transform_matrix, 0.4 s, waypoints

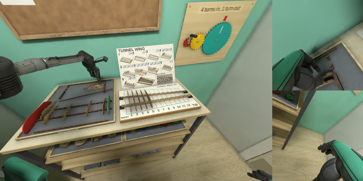R 301 -432 711, 0 0 -100, 100 0 0, 96, tips 15 -12 123, 21 106 124, 4 106 125, -13 107 122, -28 104 102. L 648 468 912, -10 -5 -99, -85 -52 11, 4, tips 15 -33 125, 16 -60 126, 6 -43 74, -10 -40 66, -22 -39 59. Base. Head 15 30. Camera 155 24 1280, 74 23 -63, 26 -96 -4
right matrix: 0.000 1.000 0.002 0.301 1.000 0.000 -0.003 -0.432 -0.003 0.002 -1.000 0.711; gripper: 0.096; thumb: 0.015 -0.012 0.123; index: 0.021 0.106 0.124; middle: 0.004 0.106 0.125; ring: -0.013 0.107 0.122; little: -0.028 0.104 0.102
left matrix: 0.524 -0.846 -0.101 0.648 -0.852 -0.522 -0.045 0.468 -0.014 0.110 -0.994 0.912; gripper: 0.004; thumb: 0.015 -0.033 0.125; index: 0.016 -0.060 0.126; middle: 0.006 -0.043 0.074; ring: -0.010 -0.040 0.066; little: -0.022 -0.039 0.059
base: 0.000 0.000 0.000
head: 0.270 0.531

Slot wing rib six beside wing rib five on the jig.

right matrix: 0.000 1.000 0.002 0.301 1.000 0.000 -0.002 -0.432 -0.002 0.002 -1.000 0.711
left matrix: 0.516 -0.851 -0.095 0.649 -0.857 -0.514 -0.041 0.469 -0.014 0.103 -0.995 0.889; ring: -0.010 -0.040 0.065; little: -0.021 -0.039 0.059
